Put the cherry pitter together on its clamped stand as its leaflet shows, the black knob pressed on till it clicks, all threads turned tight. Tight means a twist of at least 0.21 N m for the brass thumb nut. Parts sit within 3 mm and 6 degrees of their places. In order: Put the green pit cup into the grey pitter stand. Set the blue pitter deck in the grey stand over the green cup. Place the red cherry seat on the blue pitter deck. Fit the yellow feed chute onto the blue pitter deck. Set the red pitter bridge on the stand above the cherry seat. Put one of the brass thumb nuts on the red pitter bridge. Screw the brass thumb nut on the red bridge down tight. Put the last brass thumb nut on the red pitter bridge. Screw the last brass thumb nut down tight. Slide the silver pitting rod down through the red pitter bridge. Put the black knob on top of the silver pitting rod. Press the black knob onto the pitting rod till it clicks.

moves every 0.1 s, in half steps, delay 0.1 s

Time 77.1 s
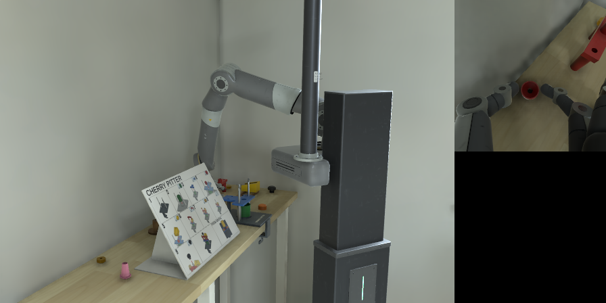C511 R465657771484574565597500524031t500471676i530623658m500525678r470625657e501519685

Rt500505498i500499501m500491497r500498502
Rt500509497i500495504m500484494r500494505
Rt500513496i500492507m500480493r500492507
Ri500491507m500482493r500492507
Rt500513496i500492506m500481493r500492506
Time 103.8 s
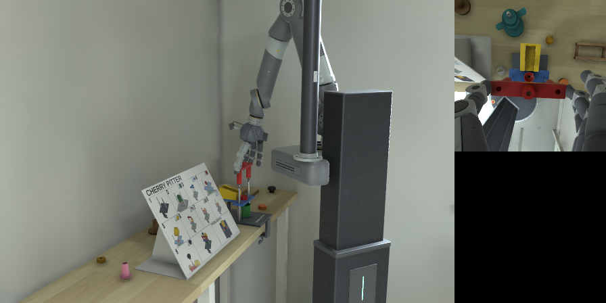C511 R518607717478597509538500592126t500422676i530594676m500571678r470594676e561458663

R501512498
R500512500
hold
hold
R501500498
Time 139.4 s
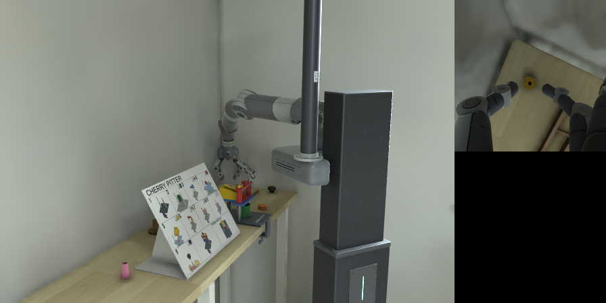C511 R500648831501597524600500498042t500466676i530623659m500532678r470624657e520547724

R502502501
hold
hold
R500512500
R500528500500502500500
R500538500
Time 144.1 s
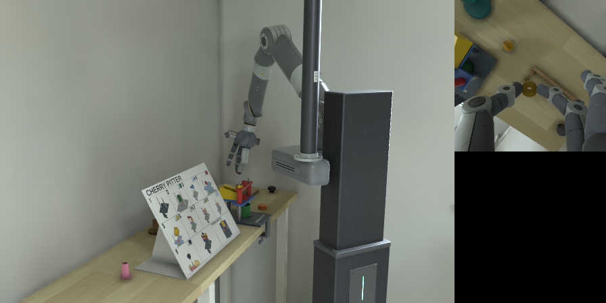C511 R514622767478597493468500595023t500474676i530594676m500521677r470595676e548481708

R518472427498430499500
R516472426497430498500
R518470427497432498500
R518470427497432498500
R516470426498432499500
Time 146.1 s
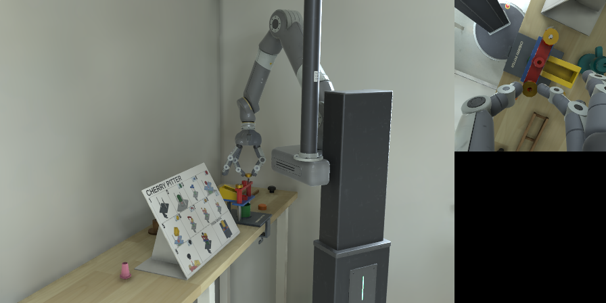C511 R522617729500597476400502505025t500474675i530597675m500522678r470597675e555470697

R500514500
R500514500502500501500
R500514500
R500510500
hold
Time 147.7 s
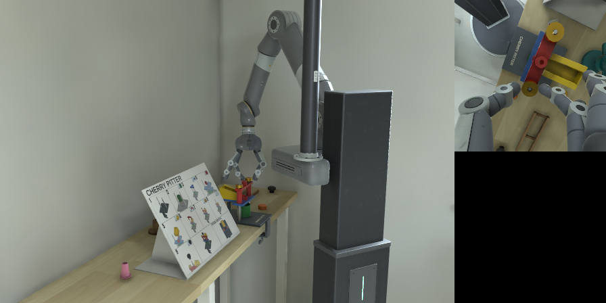C511 R523621728500599487400501505034t500470676i530597675m500526678r470597675e554469693

R499498486522500499500i500521486r500516490
R499498471509500501500i500517488r500515490
R513500475i500511491r500512491
R530500488i500507495r500510493
R529500506t500500501i500504497
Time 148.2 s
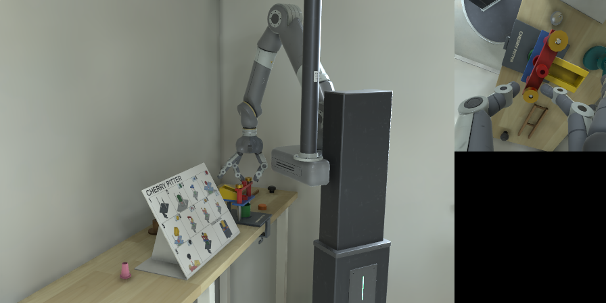C511 R525621724500600500400500505036t500470676i530621659m500529678r470620661e555465685

R512500519
R505500531m500495499
R509500536m500492498r500501499
R517502534m500488498
R521502527t500500499m500484497
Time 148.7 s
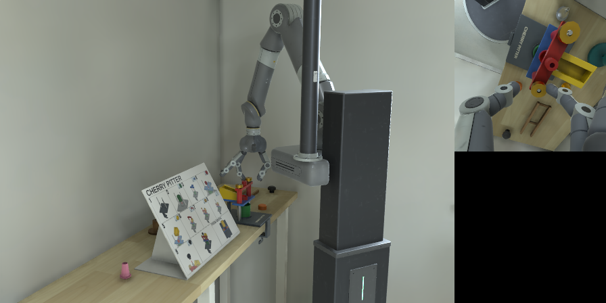C511 R527621729499600500400499504047t500470676i530625657m500540680r470623659e556466689

R487500518m500481496r500502498e480510502
R437500509m500479496e456518495
R434500493m500485496e465512493
R472500481m500500501r500503497
R497500470m500506502
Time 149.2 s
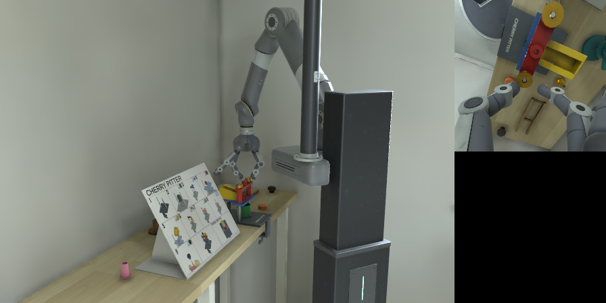C511 R519621732500600500400500505032t500465676i530624657m500520676r470622659e550468688

R496502460m500508502
R481502461500500500500t500506499
R475500471t500508499
R511500486t500510499
R564500498t500510498m500501500
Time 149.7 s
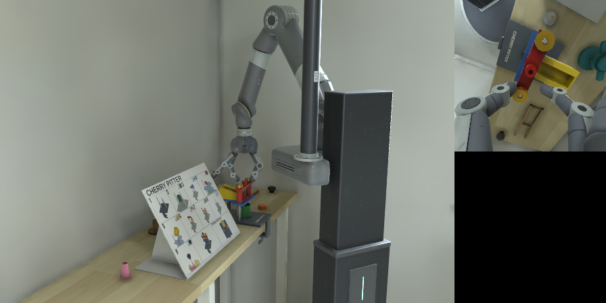C511 R517621723501600500400501505039t500465676i530624657m500528678r470622659e550467684

R567500509t500506499
R530498520t500499500
R506500529
R506502536t500497501m500491499
R517500534m500489498
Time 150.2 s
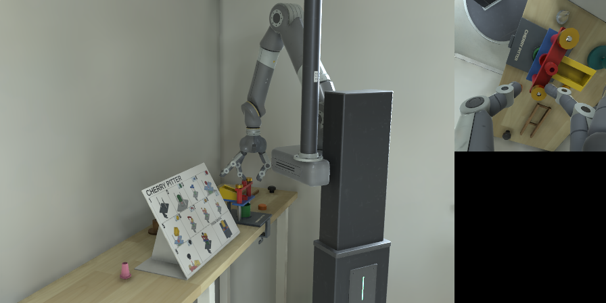C511 R526621727500600500400500504043t500471675i530624657m500537679r470622659e555466687

R523500528t500498500m500486498
R485502517m500481497
R435502508m500479496
R436500494m500485496
R473500479m500500499
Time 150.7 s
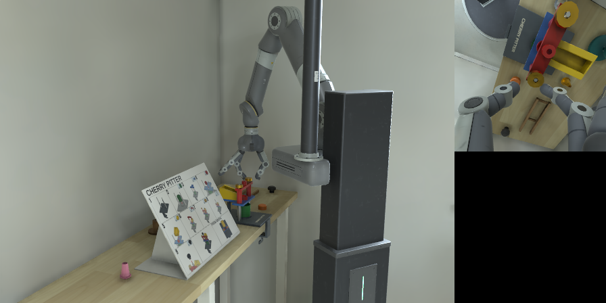C511 R520621733500600500400500505030t500469676i530624657m500523677r470622659e550469689

R498500468m500507502
R495500462t500506499
R482500464t500507499
R476500470t500509499
R511500486t500510499m500501500
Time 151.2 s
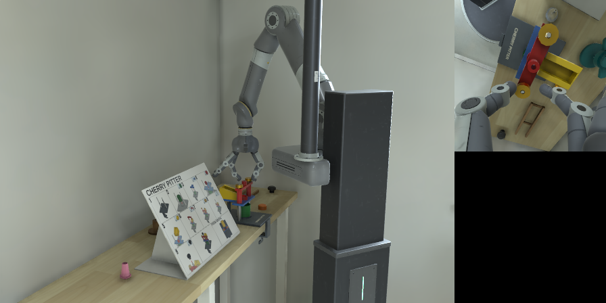C511 R518621724501600500400501505040t500464677i530624657m500527678r470622659e550467685

R563500500t500510498m500501500
R567500509t500505499
R531500518t500499500
R507502527t500497501
R506502536m500492498
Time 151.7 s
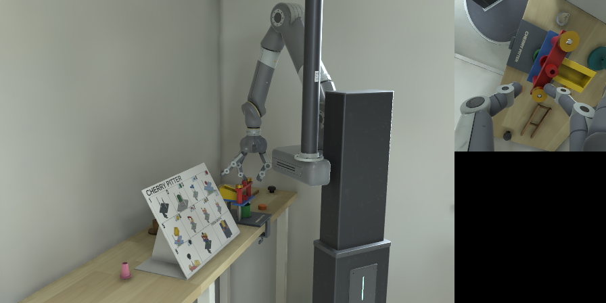C511 R527621725500600500400500504041t500472675i530624657m500536680r470622659e555466687

R516500535m500489498
R523500528m500485497
R485500517t500499500m500481497
R433500507m500479496
R434500493m500485496
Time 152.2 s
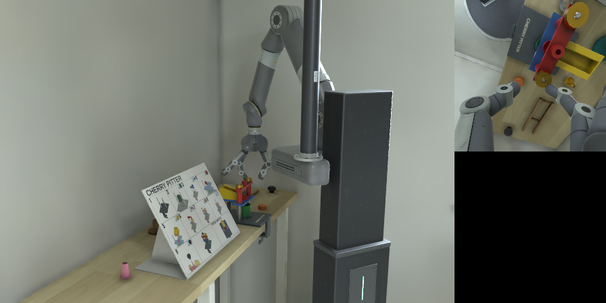C511 R525621733500600500400500505035t500470676i530624657m500528678r470622659e552468690

R473500479m500500499
R498500468m500506501
R494502459t500505499m500508503e494494478
R480502463t500506499
R475502471t500508498m500503501
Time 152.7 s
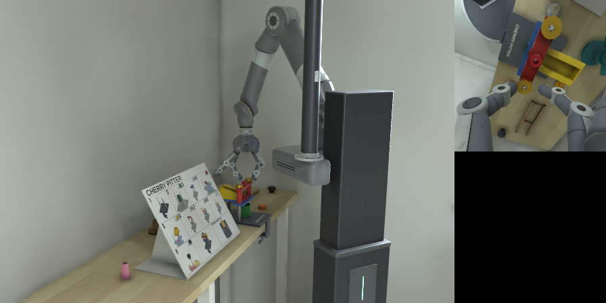C511 R519621726501600500400501505040t500464677i530624657m500527678r470622659e550467685

R511500486t500510498
R564500498t500510498
R567500509t500505499
R528498519t500499500
R507500527m500496499
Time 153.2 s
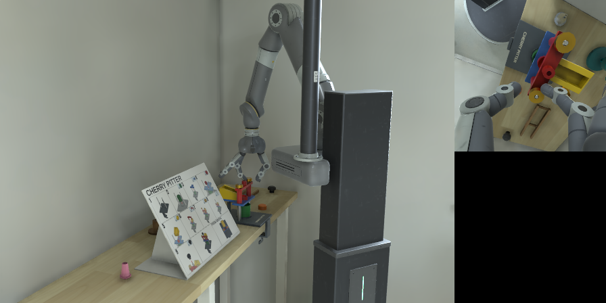C511 R527621724500600500400500504039t500472675i530624657m500535679r470622659e555466686

R506502536m500492498
R516502535t500498501m500489498
R523500528m500486497
R498500515m500482497
R465502505m500480496
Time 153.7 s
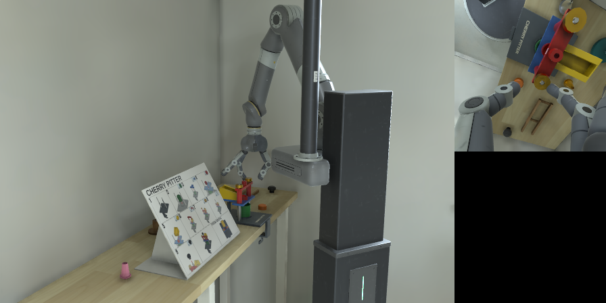C511 R529621732500600500400500505045t500470676i530624657m500538679r470622659e555467689

R461500488m500484497
R478500471m500491498
R496500472m500504501
Rm500507502
Rm500507502
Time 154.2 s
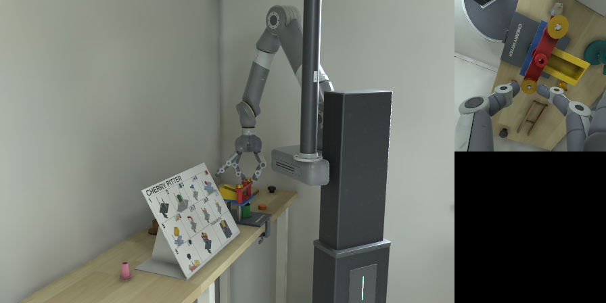C511 R522621728500600500400500505031t500469676i530624657m500523677r470622659e552467687

hold
Rm500502500
R498500487
R499500474
R513500475
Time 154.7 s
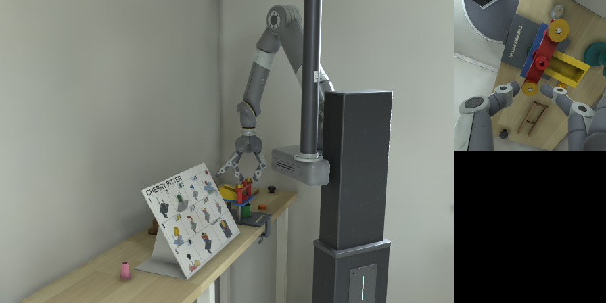C511 R522621726500600500400500505036t500469676i530624657m500528678r470622659e552467686

R530500488
R529500506
R512500519
R504500528
R509500536m500493499
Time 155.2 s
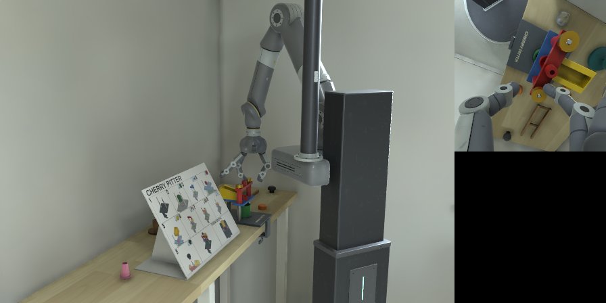C511 R527621725500600500400500504043t500469676i530624657m500535679r470622659e555466687

R516502535m500489498
R520502528m500485498
R485500517m500482497
R435500508m500480496
R434500493m500486496
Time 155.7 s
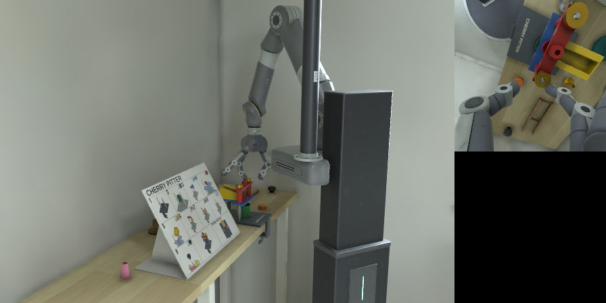C511 R525621732500600500400500505035t500469676i530624657m500528678r470622659e552468690

R472500481m500500499
R497500470t500503499m500506502
R496502460m500508502
R481502461t500507498
R474500469t500509498
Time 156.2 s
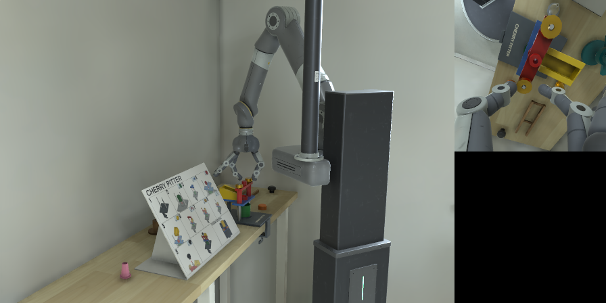C511 R519621726501600500400501505040t500463677i530624657m500527678r470622659e550468686

R515500486t500511497e506494490
R571500503t500510497
R576500513t500505499
R538500518t500499501
R514502527t500497501m500493499
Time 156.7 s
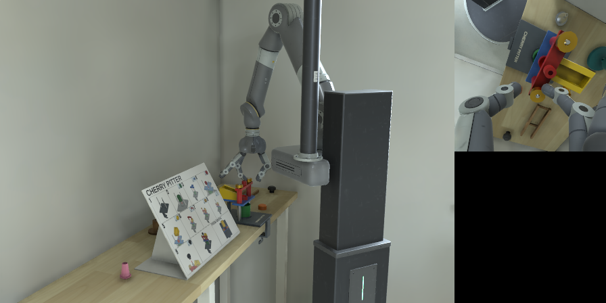C511 R528621724499600500400499504042t500473674i530624657m500538679r470622659e555465686

R512502535m500487498
R519502535m500483498
R519502527m500478496
R477502514m500473495
R422500505m500471494
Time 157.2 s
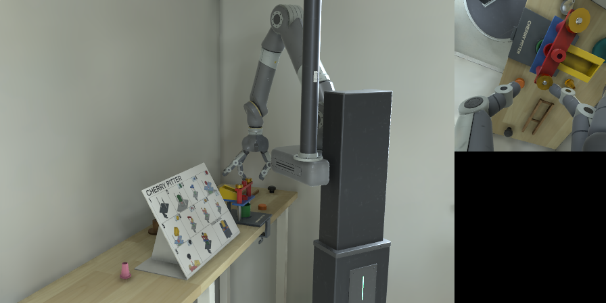C511 R529621732499600500400499505047t500470675i530624657m500541680r470622659e555467690

R422500493m500479495
R464500483m500499500
R490502471t500504500m500509503
R489504461t500507499m500512503
R479504462t500510499
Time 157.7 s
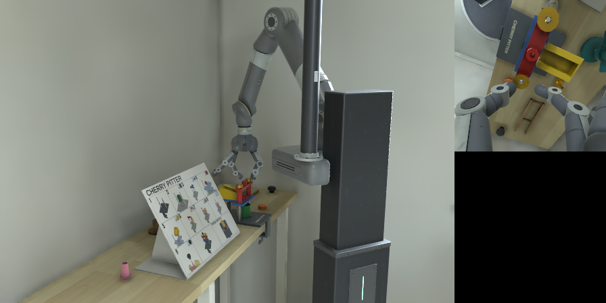C511 R519621729501600500400501505038t500461677i530624657m500522677r470623659e550468687

R475504471t500513498
R501504487t500515498
R536502498t500515497m500501500
R540502515t500511498
R522500529t500505499
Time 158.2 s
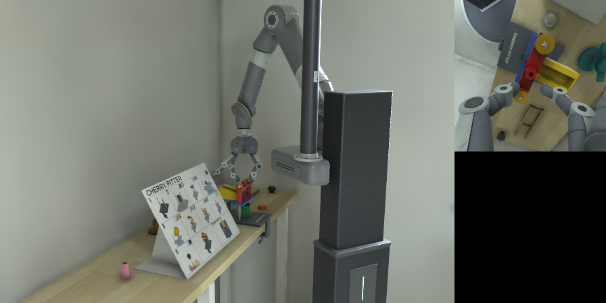C511 R521621724501600500400501505031t500474675i530624657m500528678r470623659e552467686

R505500526t500496501
Rt500494501
R499500502t500493501
hold
Rt500498500
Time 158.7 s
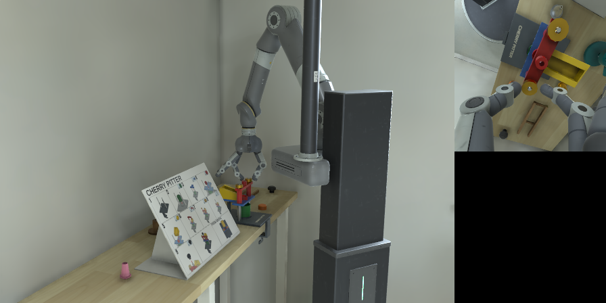C511 R522621728500600500400500505035t500470676i530624657m500528678r470623659e552467687

R500504500500514500500
R503508499500534500500
R503506499500532500500
hold
hold
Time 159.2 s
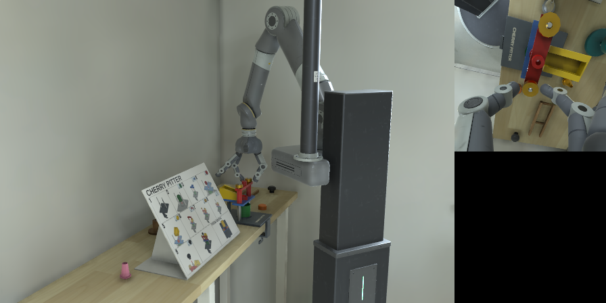C511 R523623728500600500403500523036t500469676i530624657m500528678r470623659e551468687

Rt500501500m500499500r500502498
Rt500509500m500490500
Rt500504499i500499501m500493498
Rt500500501i500500499m500499500
R500500500t500502500m500496499
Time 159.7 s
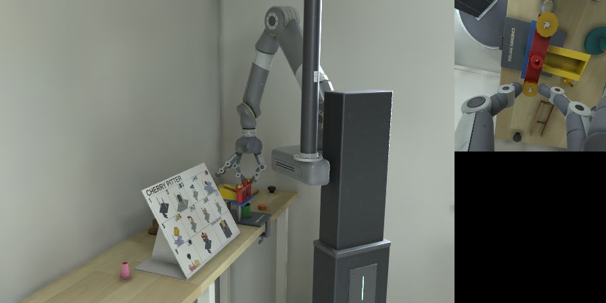C511 R523623728500600500403500523028t500473675i530624658m500524678r470622660e551468687

Rt500516495i500497502m500475491r500500499
Rt500529488i500494505m500458479r500497503
Rt500534483i500493506m500451470r500493505
Ri500492506m500452471r500493505
Ri500492506m500451471r500492506
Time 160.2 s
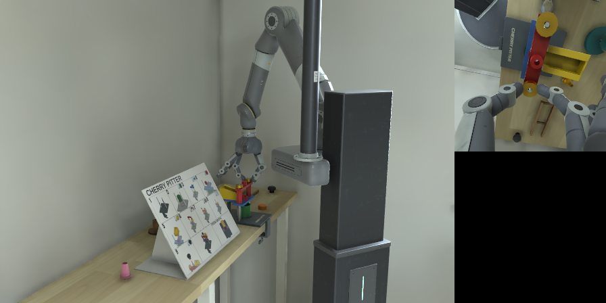C511 R522623728500600500403500523022t500476675i530617663m500521677r470614665e551468687

Ri500492505r500492505
Ri500492505r500492505
Ri500492505
Ri500492505r500493504
Ri500493504
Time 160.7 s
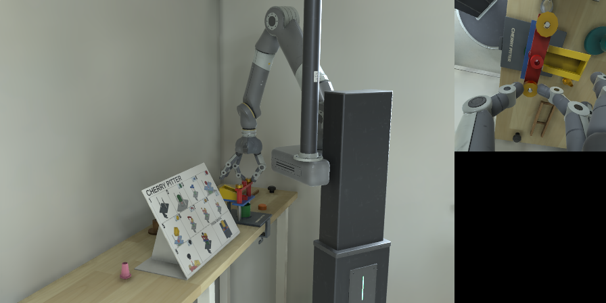C511 R522623728500600500403500523022t500476675i530605671m500521677r470604672e551468687

Ri500492504r500494503
R500496500i500493504
hold
Ri500496502m500451470r500497501
hold
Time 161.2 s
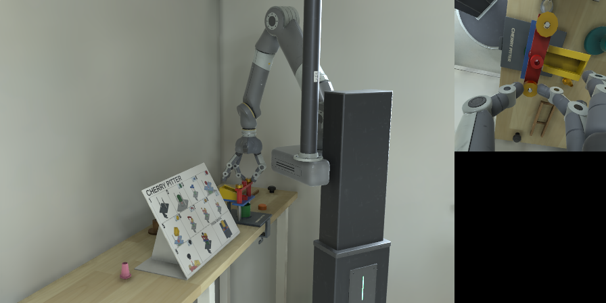C511 R522623728500600500403500523022t500476675i530595676m500521677r470597675e551468687

Rr500497501
R502496501500508500500
R502496501500528500500
R502498501500546500500e484502484
R502498501500554500500
R502496501501554498500
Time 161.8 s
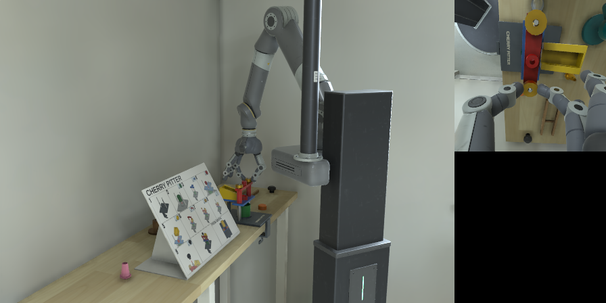C511 R522623728500600500411500546022t500476675i530594676m500521677r470595676e548468685

R502496501498554499500
R503496499500548500500
R503496499500526500500
hold
hold
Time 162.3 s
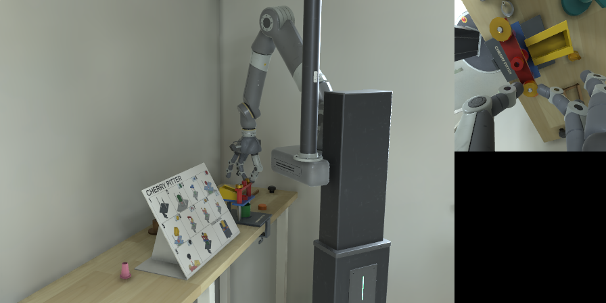C511 R522623728500600500435500576022t500476675i530594676m500521677r470595676e546469683

Rt500522491m500465483
R503494499t500505498m500491497
Rt500499500m500501500
Rt500498500m500502500
Rt500497500m500502500
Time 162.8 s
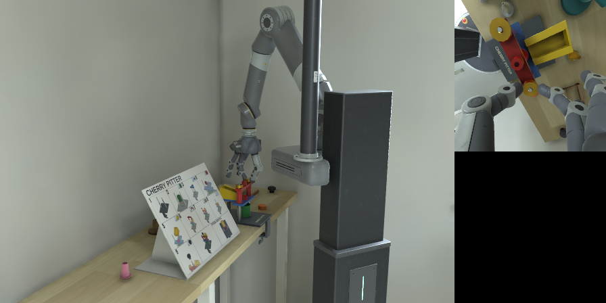C511 R523622728500600500435500576027t500475675i530594676m500525678r470595676e546468682

R500500500500494500500t500496500m500502500
R498502499500460500500t500497500m500501499
R498502499500426500500t500499500
R500500500500412500500t500499500i500514493m500502500r500514492
R500500500500410500500t500499500i500520489r500517491
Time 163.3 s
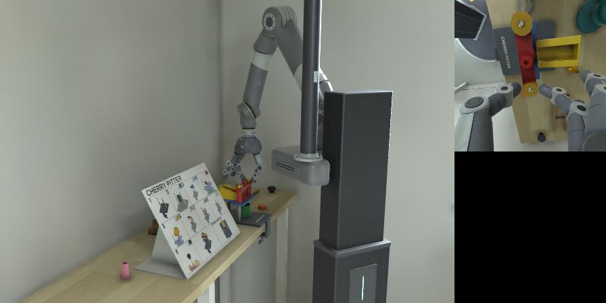C511 R522622728500600500407500538031t500471675i530597675m500526677r470597675e550468686

R498500499500410500500t500498501i500522486r500517490
R499500497500418500500i500516489r500515490
R500500500500450500500i500512491m500501500r500513490
R502500501500484500500i500507494r500510492
Rr500506495
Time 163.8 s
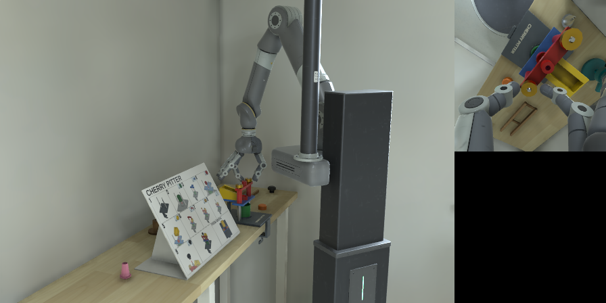C511 R522622728500600500402500480035t500470676i530623659m500528678r470621660e554468689

Ri500502498
Rt500505500m500496500
Rt500511500m500489500
Rt500509498i500498502m500488497r500498502
Rt500520492i500493506m500472488r500493506
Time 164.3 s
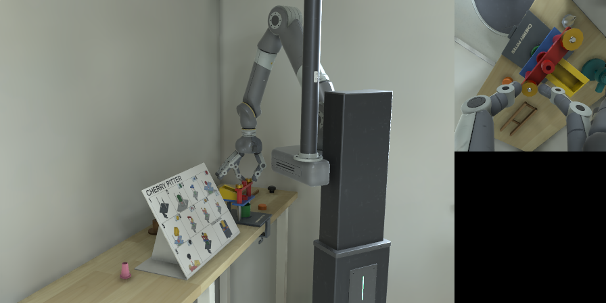C511 R522622728500600500402500481026t500474677i530625657m500523678r470624657e554468689

Rt500530485i500493506m500458476
Rt500533483i500492506m500454472r500492506
Rt500535483i500492506m500453472r500492506
Rt500534483i500492506r500492506
Ri500492505r500492505
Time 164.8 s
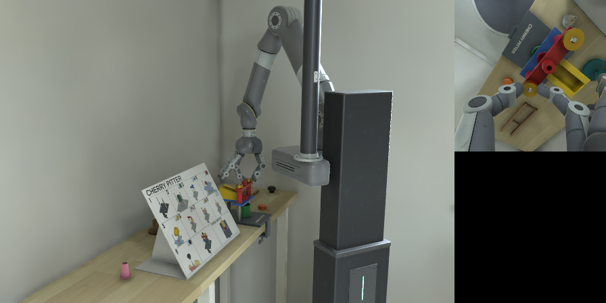C511 R523623728500600500402500481022t500476675i530613666m500521677r470613667e554468689

Ri500492505r500492505
Ri500492505r500492505
R498498499500504500500i500492505r500492505
R498498499500524500500i500492505r500492504
R498498499500546500500
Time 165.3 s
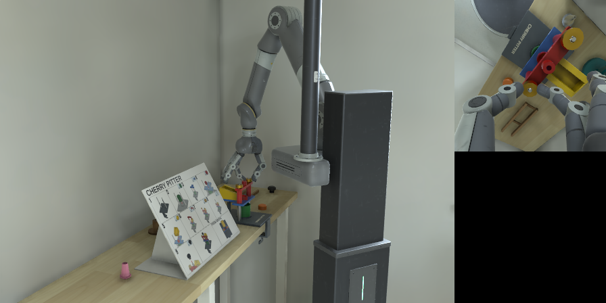C511 R523623728500600500401500489022t500476675i530601674m500521677r470601674e553468689

R498498499500556500500
R498498499500556500500i500499500r500496501
R498498499500556500500e481500482
R498498499500556500500
R500498500501556498500i500498501m500452472
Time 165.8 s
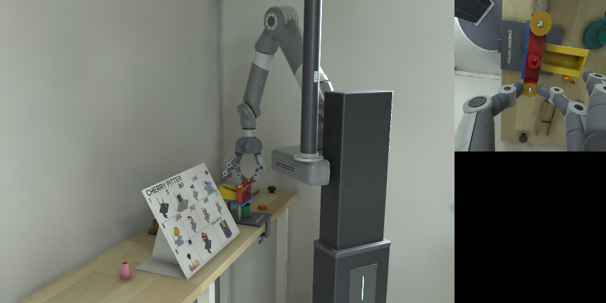C511 R522623728500600500409500541022t500476675i530598675m500521677r470594676e549468685

R500498500500554500500
R500498500500534500500
hold
hold
R500498500500522500500
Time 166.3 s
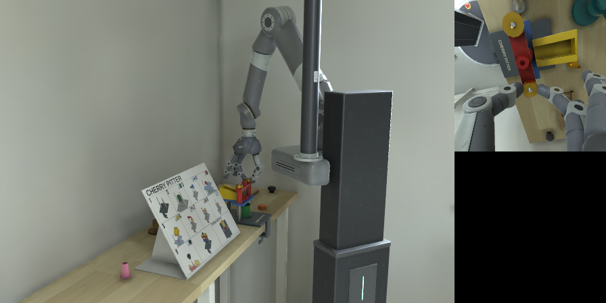C511 R522623728500600500422500562022t500476675i530596676m500521677r470594676e547468684

R500498500500540500500
R500498500500528500500
hold
hold
R501496498t500526489m500462481
Rt500509497m500486495
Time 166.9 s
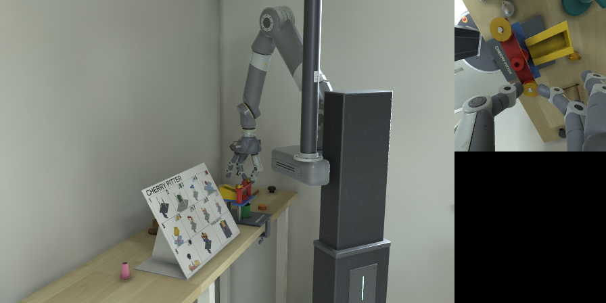C511 R522622728500600500434500575022t500476675i530596676m500522677r470594676e546468683

Rt500499500m500501500
Rt500498500m500501500
Rt500497500m500502500
R502498501t500496500m500502500
Rt500492500i500514492m500506500r500514493
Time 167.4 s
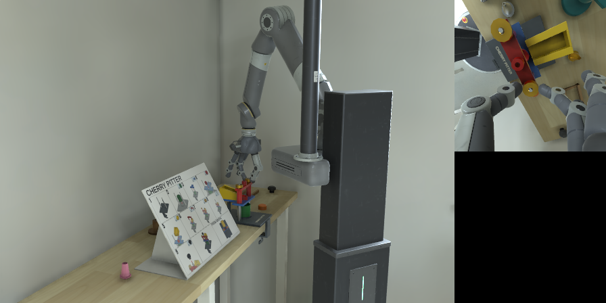C511 R522622728500600500435500576029t500473675i530596676m500525678r470594676e546468682

Rt500494500i500517490m500507500r500517491
Ri500516490m500505500r500521488
R500498500t500499500i500519486m500501500r500520486
R500484500t500504500i500513490m500493499r500513490
R498466499500502500500t500502500i500510492m500498500r500508493
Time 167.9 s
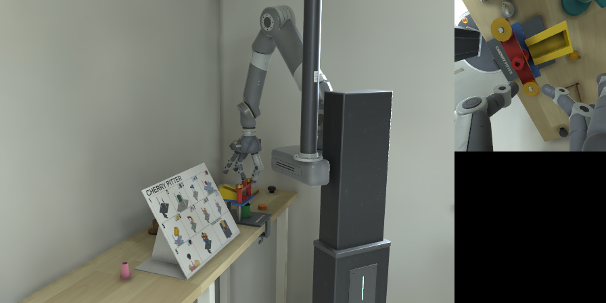C511 R522620728500600500435500576039t500468676i530621660m500530678r470621660e547467681

R486452496496510502500t500503499i500503498m500495499r500503498
R467446492493522508500t500509498i500495504m500488497r500496504
R447460487491536515500t500502500i500499500m500497500r500501500
R429478483488546521500t500506499i500498501m500491498r500497503
R416492480488552523500t500496501i500503497m500507502r500503497
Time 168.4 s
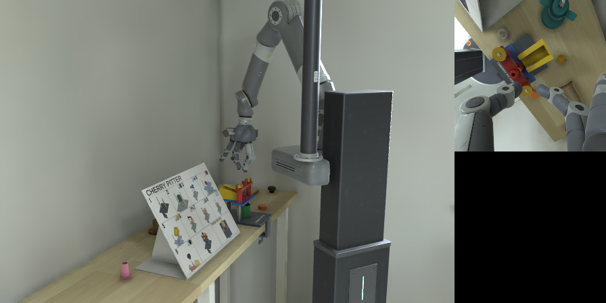C511 R511609725489599495457500590024t500474675i530617663m500521676r470622659e553464677

R409498481492552525500
R402496481494550526500
R394494479496550526500t500498501r500504496
R388494473500548523500i500506495e476506481
R387496467502546520500e468508472
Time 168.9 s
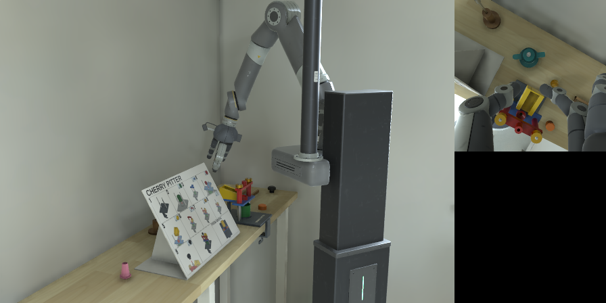C511 R482608719465594501505500600034t500470676i530616664m500527678r470622659e548465675

R397496462502540515500e463510464
R412496459501534510500i500505496e461512456
R423498457501532505500i500505496e461514451
R433500453503528502500i500505496e460516441
R441500451502522501500i500504496e460518430
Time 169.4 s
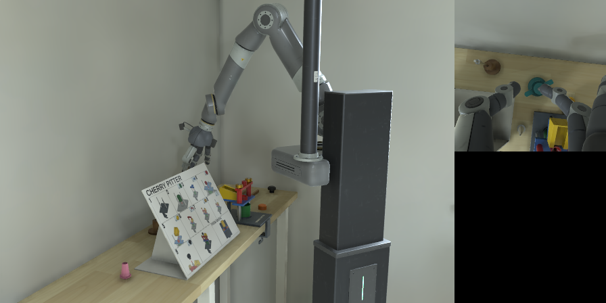C511 R458608708462591515537500593034t500470676i530622660m500527678r470622659e537469661

R445500448500522500500e462522424
R446502442498524496500e462530419
R446506435497524493500e461536416
R444512429496526491500e459542420
R442524421491530488500e449560421
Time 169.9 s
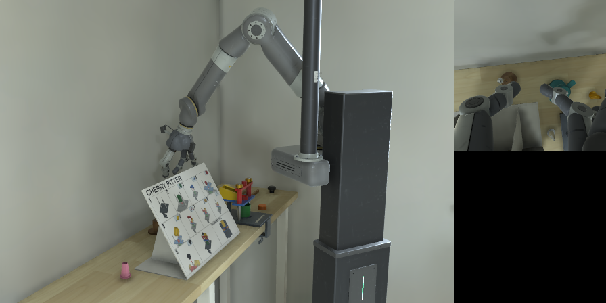C511 R443609691470593521557500582034t500470676i530624657m500527678r470622659e526478639

R442540421488530486500e443574428
R454554437491524488500e447570457
R471558462493516491500e457556482
R489548484e473538495
R498534496e485520502
